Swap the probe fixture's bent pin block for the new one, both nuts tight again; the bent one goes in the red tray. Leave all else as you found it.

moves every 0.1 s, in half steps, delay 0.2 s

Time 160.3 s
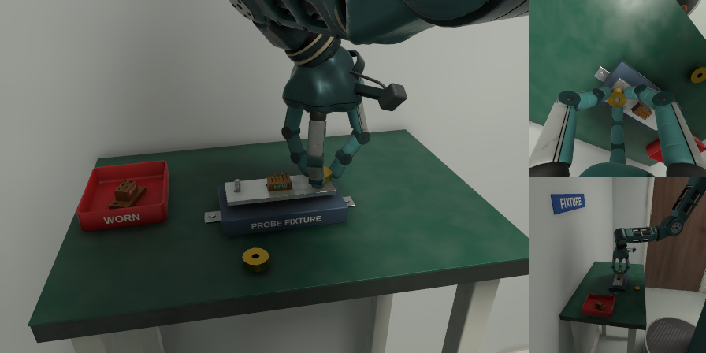C529 R515567376500600500400500492023t500480651i517510651m483510651e528497317

R502498501500482500500t500499500i501500500m499501500
R500500500500430500500t500499499i501500499m499501499
R499498497500402500500t500498500i501500499m498501500
R501498498500392500500t500497499i502501499m497502500
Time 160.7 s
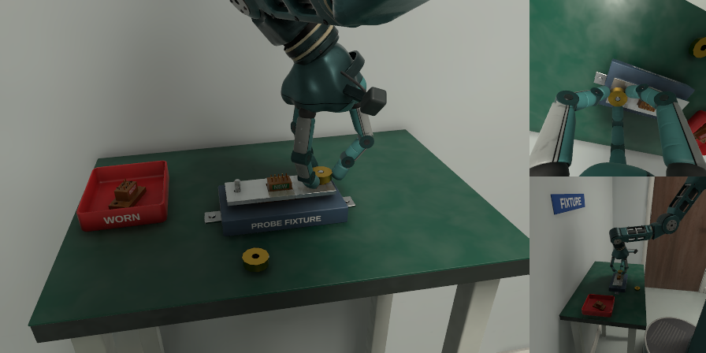C529 R515567377500600500400500497028t500478652i520511652m482510651e527496319

R501500498500390500500i502501500
R501502498500390500500t500498500i503502500m498501500
R501502498500390500500t500498501i503502501m497502501
R502500501500398500500t500502502i497498501m503499501
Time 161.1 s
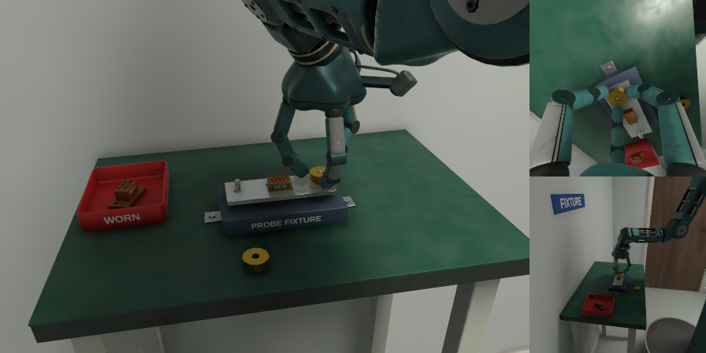C529 R515567376500600499441499419034t500474651i521512651m479512651e535504304

R502498501502410501500t500508501i492495501m508495501
R502500501502454501500t500510501i490494501m509495501
R500502500500518500500t500504500i498499500m501499500
R500502500500570500500t500507496i489493493m511494493
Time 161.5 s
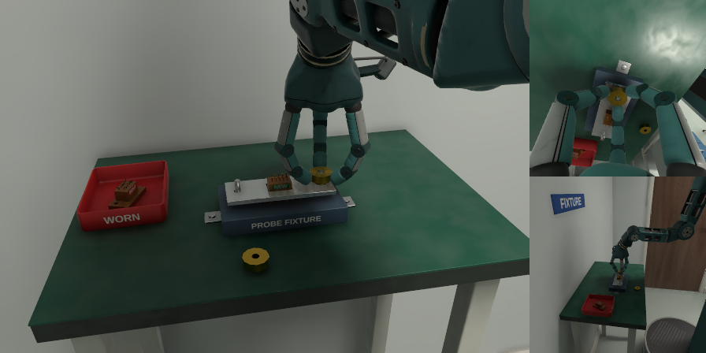C529 R516567376500600500497500400026t500479653i518511654m482510653e540505298

R498502499500598500500t500516490i477487484m523487484
R500502500500610500500t500523486i470483478m529483478
R499500502501612498500t500522487i472484480m528484480
R499498502499612497500
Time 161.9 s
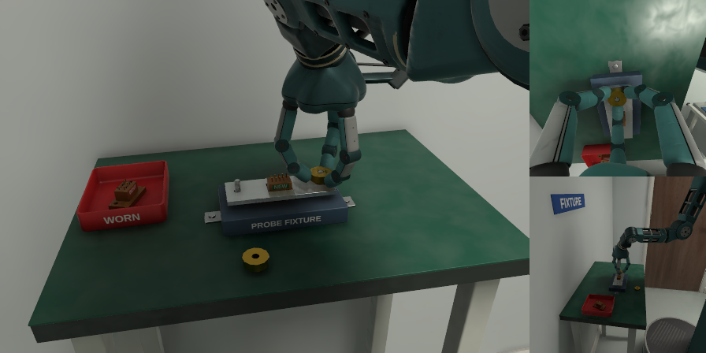C529 R515567376499600500446499416023t500480652i517510652m483510651e537504301

R499498502498612499500t500521488
R499498502498604499500t500511495i485492492m515491492
R501498503498590499500t500500501i499500500m501500500
R502496501t500499500i501500500m499500500
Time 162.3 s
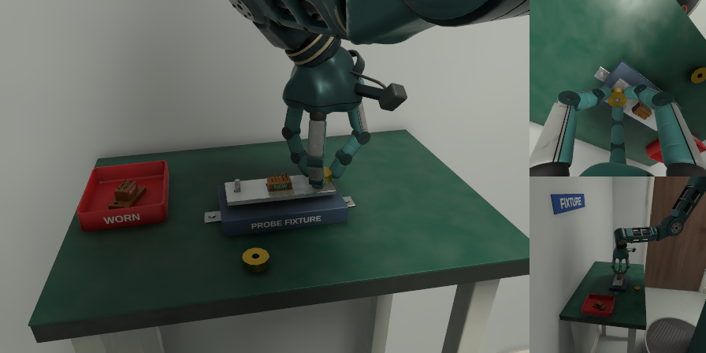C529 R515567376500600500400500492023t500480651i517510652m483510651e528497317

R500498500500482500500t500499500i501500500m499501500
R500500500500430500500t500499499i501500499m499501499
R500498500500402500500t500498499i501501499m498501499
R501498498500392500500t500495500i505503500m495503501
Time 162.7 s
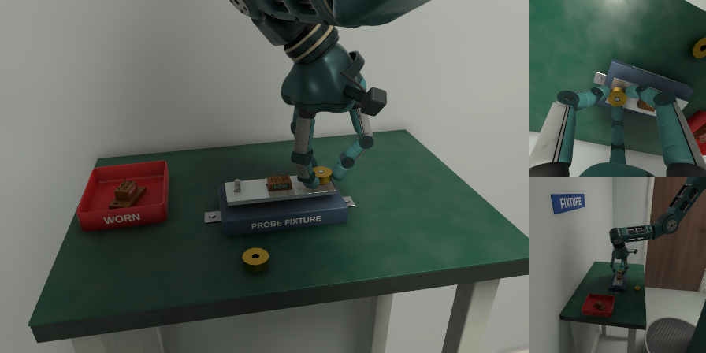C529 R515567377500600500401500488028t500477652i519511652m482511652e528498317

R501500498500390500500m495503501
R501502498500390500500
R501502498500390500500
R503500499502398501500t500504500i495497500m505497500
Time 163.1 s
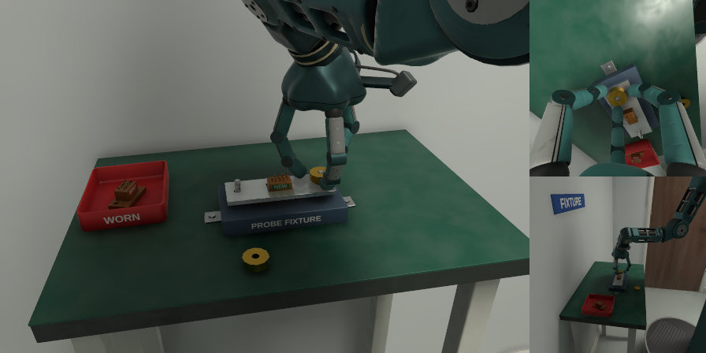C529 R515567376500600499433499426037t500473652i523513652m477513652e533502307

R502498501502410501500t500510500i490494500m510494500
R502500501503438499500t500511500i490494500m510494500
R502500501503470499500t500510500i494497500m504498500
R500500500500492500500t500503498i493496496m507496496
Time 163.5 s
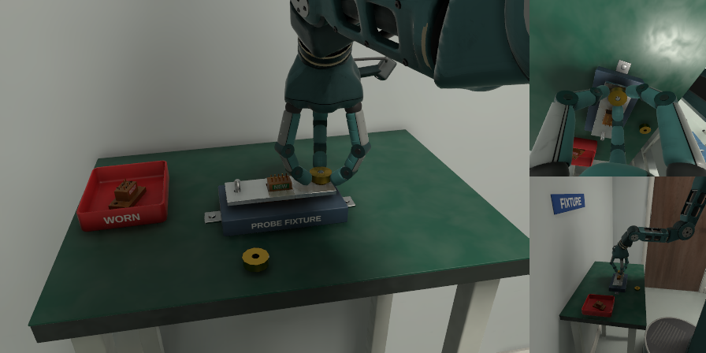C529 R515567377500600500502500400026t500479653i518511653m482510653e540506298

Rt500512493i481489488m520489488
Rt500521487i471484479m530483479
Rt500523487i469483478m531482477
R498500499500506500500
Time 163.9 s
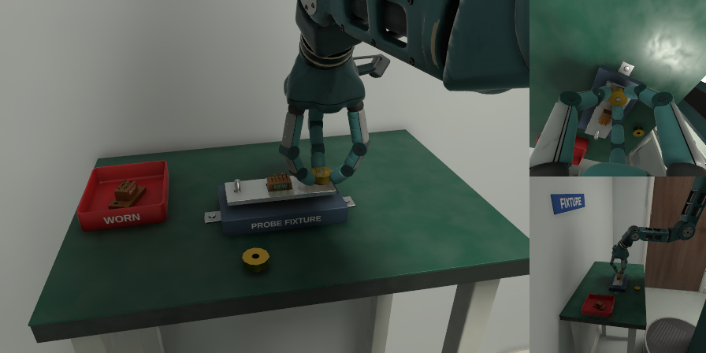C529 R516567377500600500505500400023t500481652i517510652m483510652e540506297

R498500499500532500500i471484479
R499500497500564500500i471484479
R498500499500590500500i470484479
R498500499498604499500
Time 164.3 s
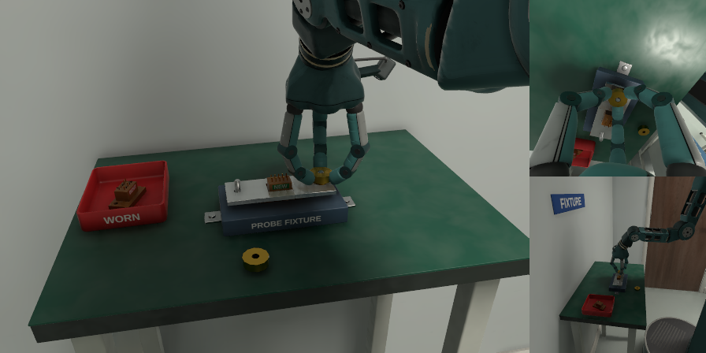C529 R516567377500600500482500402022t500481651i516510652m483510652e539505299

R498500499498610499500
R498500499500612500500
R497500501501614498500
R497500501498610499500t500516492i477488486m524486485
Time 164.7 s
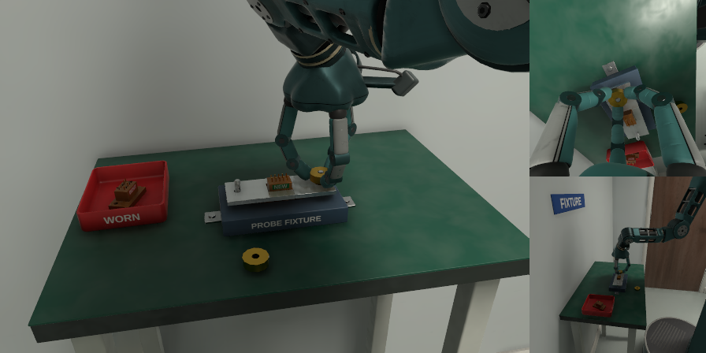C529 R516567376499600500417499445022t500481651i516509652m483510652e532502309

R497498501498598499500t500506497i492495496m509495496
R499498502498576499500t500499500i501500500m499500500
R499500502498516499500t500499500
R499500502500454500500t500499500i501501500m499501500
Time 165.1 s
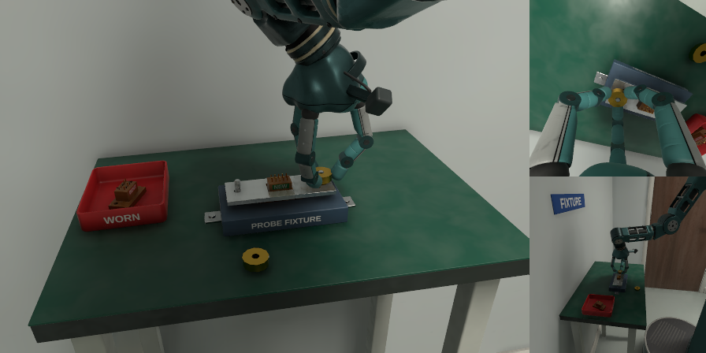C529 R516567376500600500401500512025t500480652i518510652m482510652e527495320

R498500499500414500500t500499500i501501500m498501500
R498500499500396500500t500495500i505503500m495503500
R501500498500390500500t500493500i505503500m495503500
R501500498500390500500
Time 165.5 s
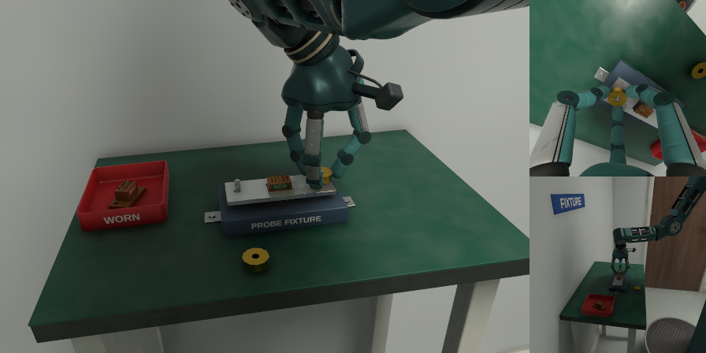C529 R515567376500600499409500459031t500476652i520512652m480512652e530500312

R503500499500390500500t500498500
R503500499502392501500t500502500i497498500m503498500
R502500501502404501500t500508500i492495500m508495500
R502500501502422501500t500511500i490494500m511494500
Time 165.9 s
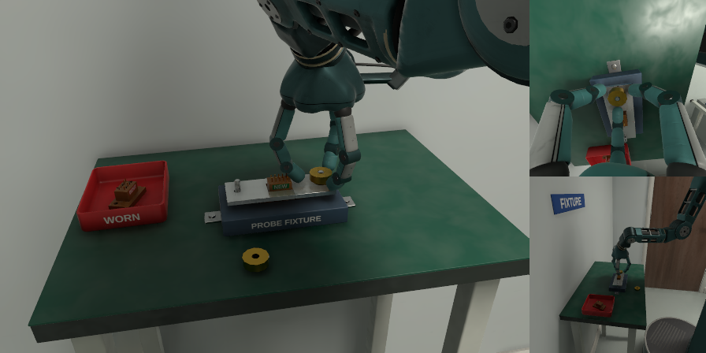C529 R515567376500600499468499405039t500472652i523513652m477514653e537505300

R502498501503454499500t500511501i491495500m509495500
Rt500502500i498499499m502499499
R500502500500498500500t500508495i486492492m514492492
Rt500517489i475485482m526485482
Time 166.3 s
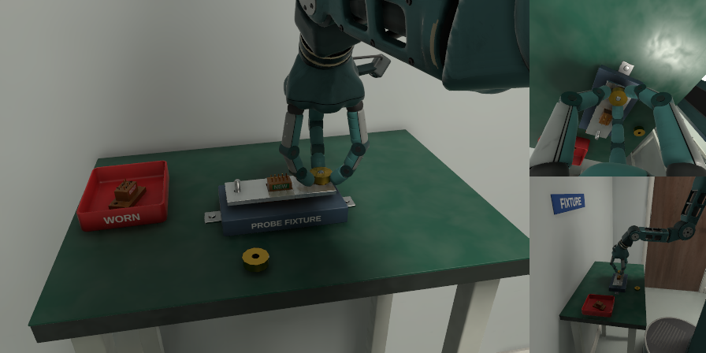C529 R515566377500600501505501400026t500479654i518511654m482510654e540506297

R500500500500504500500t500525484i466481474m533481474
R500500500500526500500t500525485i466481474m534481474
R501498498500548500500
R501498498500548500500i466481474
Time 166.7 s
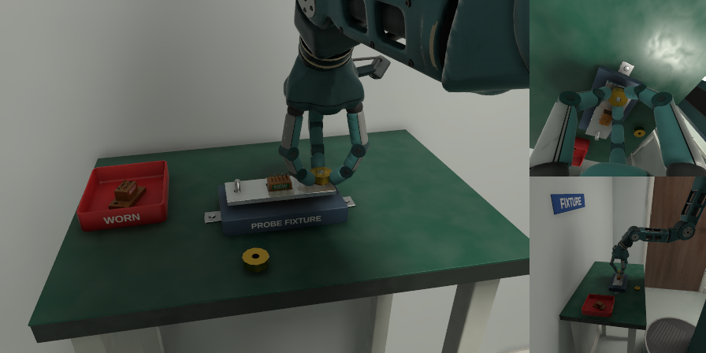C529 R515567377500600500497500400022t500481651i517510652m484509652e540505298

R501498498500536500500
R501498498500530500500
R501498498500530500500
R501498498500530500500
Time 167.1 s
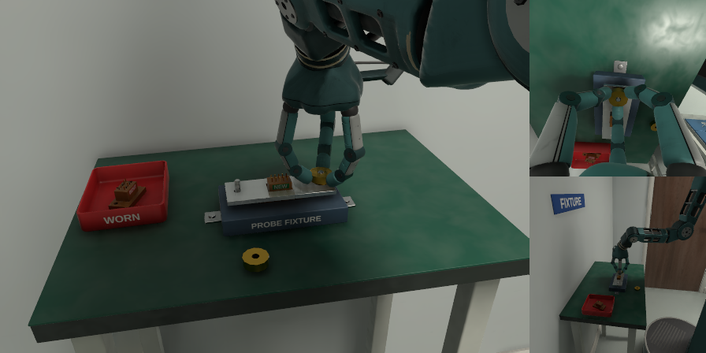C529 R515567377500600500467500405022t500481651i517510652m484509652e538505300

R501498498500530500500
R501498498500530500500
R501498498500530500500
R501498498500530500500
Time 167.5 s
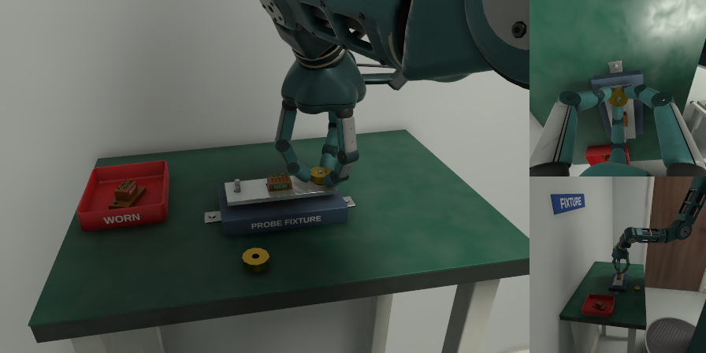C529 R515567377500600500447500415022t500481651i517510652m484509652e536504303

R499498497500528500500
R499498497498528499500
R501498498498534499500
R499498497500556500500
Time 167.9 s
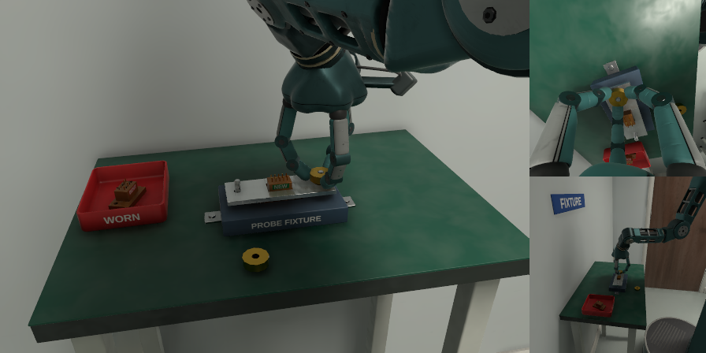C529 R515567377500600500431500427022t500481651i517510652m484509652e534503305

R499498497500578500500
R498498499500588500500
R498498499500588500500t500519490i473485482m527486482
R498498499500578500500t500507497i490494495m510495495
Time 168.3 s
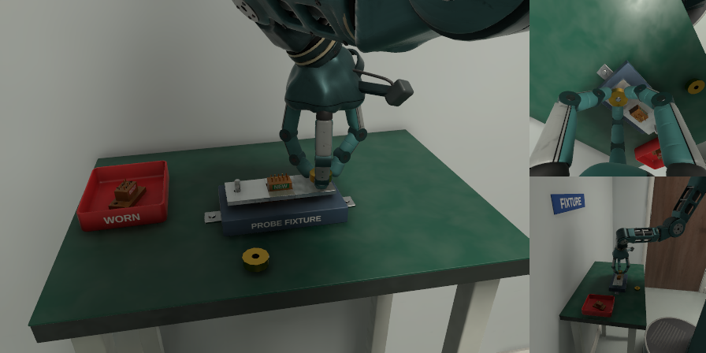C529 R516567377500600500406500466022t500481651i517510652m484509652e530500311

R498498499498560499500t500499500i501500500m500500501
R500498500498512499500t500499500m499500500
R499500502500466500500t500498500i502501500m500500499
R500500500500454500500t500498500i502501500m499500499
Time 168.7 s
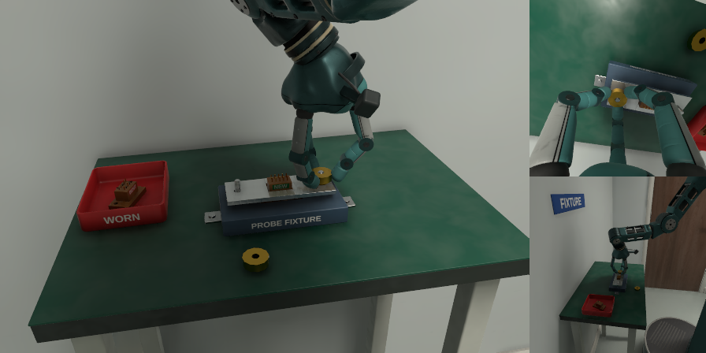C529 R516567376501600500401501512026t500479652i518511653m481511653e527495321

R500498500500462500500t500495500i506503500m495503500
R500500500500470500500t500493500m493504500
R500500500500470500500t500496501m495503500
R500500500500470500500m498501500
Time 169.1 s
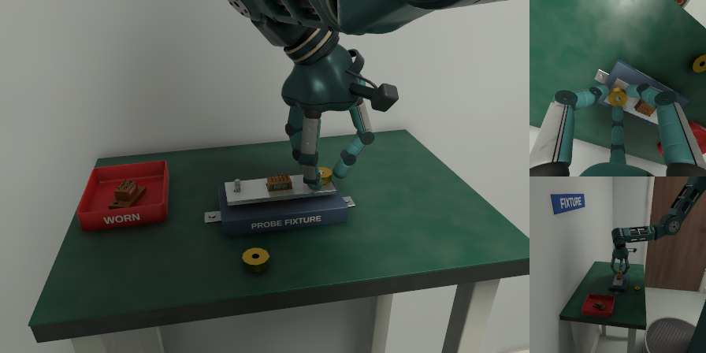C529 R515567376500600500401500485034t500475652i522513653m479512653e528497317

R500500500502466501500
R500502500502446501500
R500500500500424500500
R501500498500412500500
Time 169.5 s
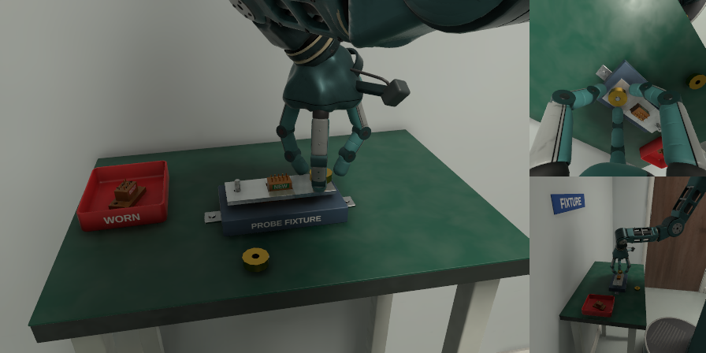C529 R515567377500600500408500460040t500472653i524514653m475514653e530500313

R501500498500410500500
R501500498500410500500
R500500500500412500500t500503500i497498500m503498500
R502500501502422501500t500509500i492495500m507496500
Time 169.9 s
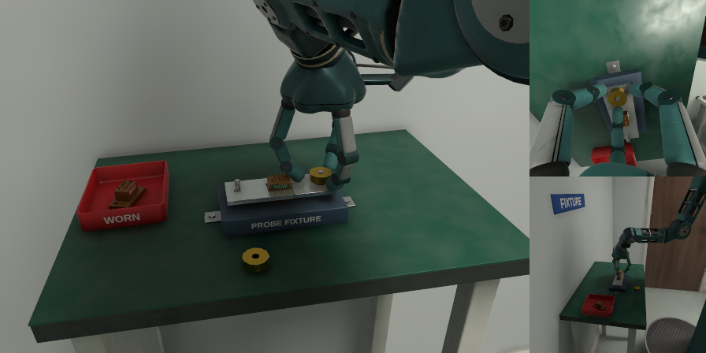C529 R515567376500600499460500408040t500472653i524514653m476514653e537504301

R502500501502442501500t500513500i489494500m511494500
R503500499500490500500t500507500i494497500m506497500
R501500498500538500500t500508496i489494494m510494495
R499502497500570500500t500516490i479488486m520488486
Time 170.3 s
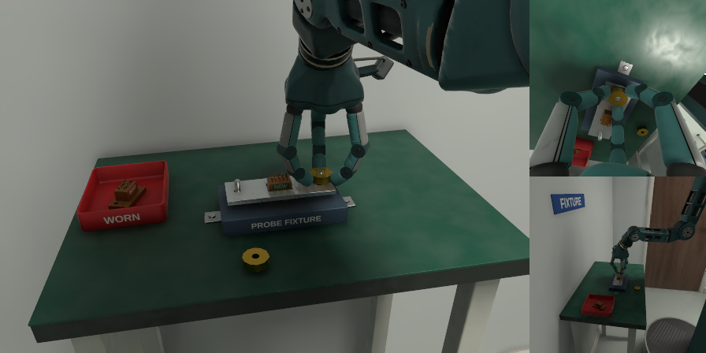C529 R516567377500600500496500400026t500480654i518511654m482511654e540505298

R498502499500584500500t500521487i474485481m526485481
R499498502500590500500t500523487i473484481m528484480
R499496504500588500500t500527484i472484479m529483479
R502496504499568497500t500528483i471483478m530482477
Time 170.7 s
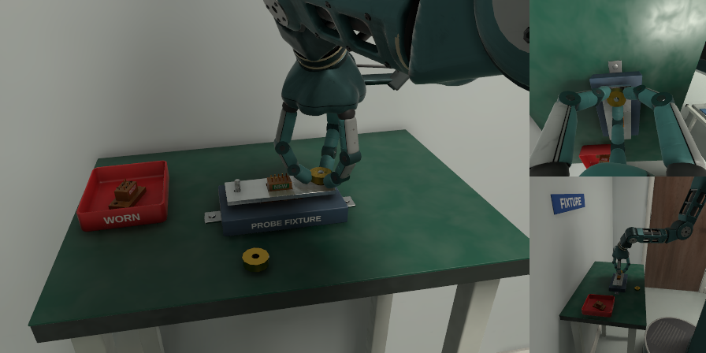C529 R515567376499600500442500418022t500479652i515509651m484509651e535504303

R502500501500494500500t500528484m529483478
Rm529483478
hold
R502500501i472482479m528483479
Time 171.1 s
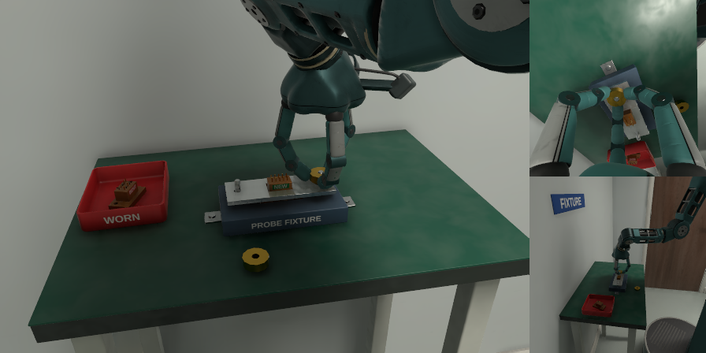C529 R515567376499600500432500426021t500479652i515509651m485509651e534503305

Ri472482479m528482479
Rt500524487i475484483m524484483
R503490499500498500500t500511495i489493494m511493494
R499480497500496500500t500499500i500500501m500500501
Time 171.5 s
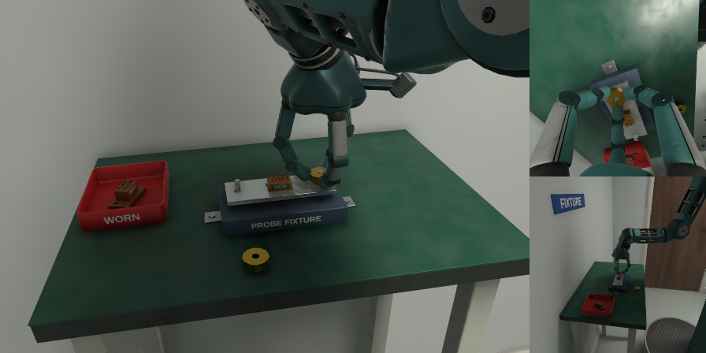C529 R515567376500600500432500427022t500479652i515509651m485509651e534503305

R489468483500490500500i501501500m499500500
R475458462500480500500t500499499i501501499m499501499
R455472430498466499500t500497500i505503500m496503500
R440486410498454499500t500495501i507504501m493504501
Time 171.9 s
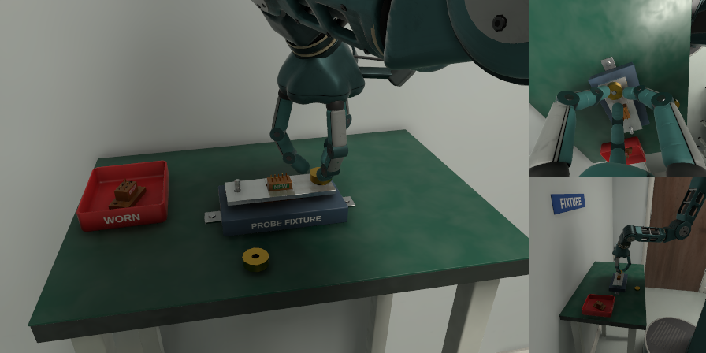C529 R512562372499600500438500422024t500477652i516509651m484509651e535504301

R434502404500448500500i507504501m493504501
R436512408500450500500t500497500
R452526428497462501500
R470538454499476502500
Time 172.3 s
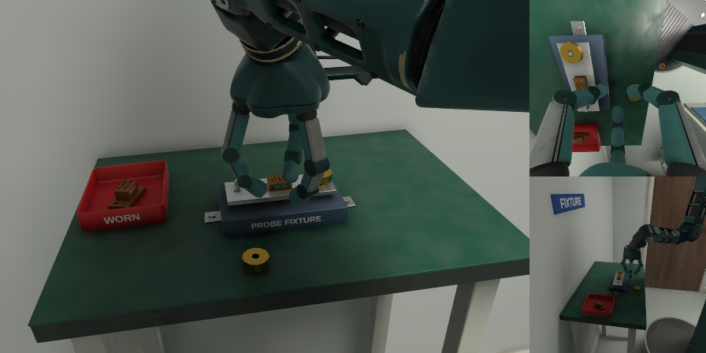C529 R499561352501600501470501405038t500472653i523513652m477513652e539507288

R485538478499488502500
R494528494
R498518499
hold
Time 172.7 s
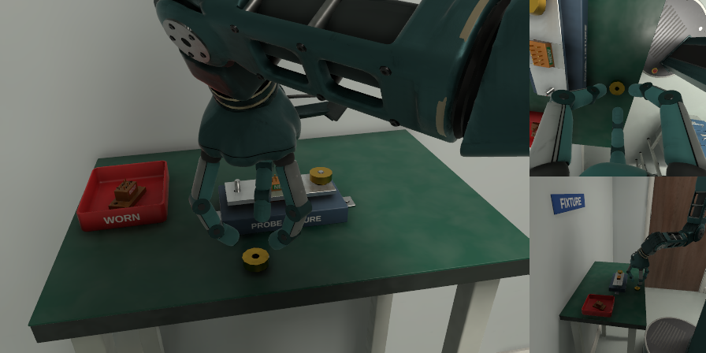C529 R495568346500600500481500402040t500472652i524514652m476514652e541507286

hold
hold
hold
R499502502500494500500
R498506503500486500500
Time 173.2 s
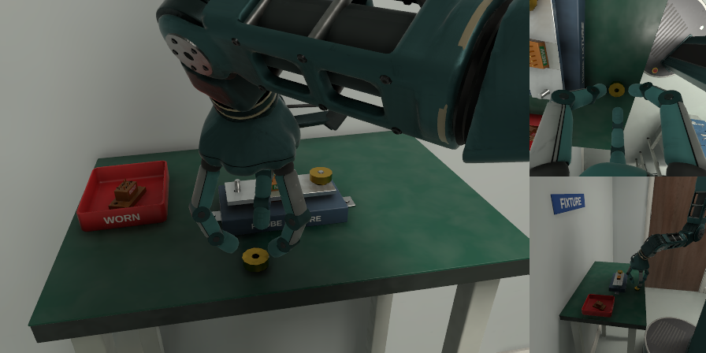C529 R495569346500600500481500402040t500472652i524514652m476514652e541507286

R499514502500482500500
R498522499500480500500
R498526499500484500500
R497526501500490500500t500502500i498499500m502499500
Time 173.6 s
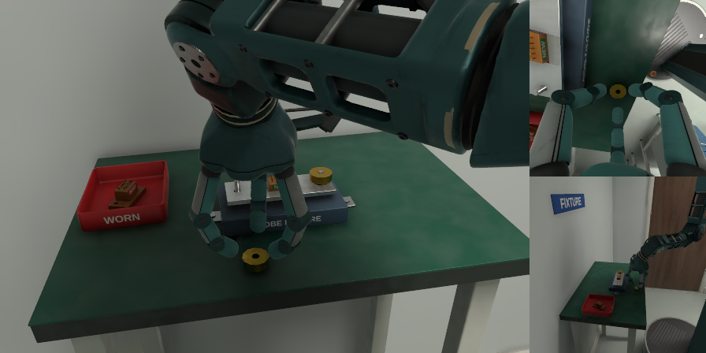C529 R494572346500600500493500400040t500472652i524514652m476514652e542507285

R499520502t500508500i494496500m506496500
R500512500t500512500i490495500m510494500
Rt500512500i490494500m510494500
Rt500500499i498499499m501499499
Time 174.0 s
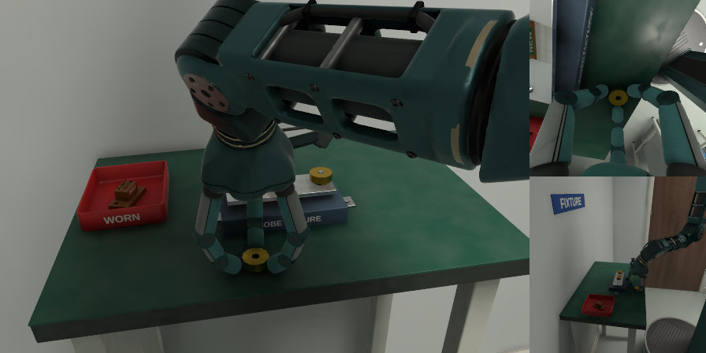C529 R494576346500600500498500400028t500479652i519511652m481511652e542507285

Rt500505496i490494494m509495494
Rt500513492i482490489m517490489
Rt500518491i478487486m522488486
Rm520488487
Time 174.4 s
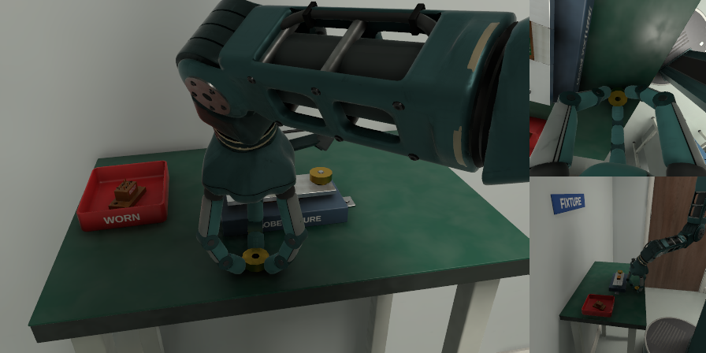C529 R494576346500600500498500400024t500480652i518510652m483510651e542507285

Ri480488487m520489488
Rt500517491
Ri480488488
hold
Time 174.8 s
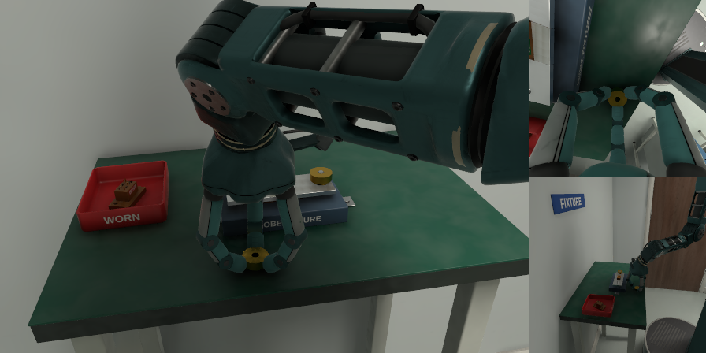C529 R494576346500600500498500400023t500480652i517510651m483510651e542507285

R500498500
R500488500
R500474500
R499454502500498500500
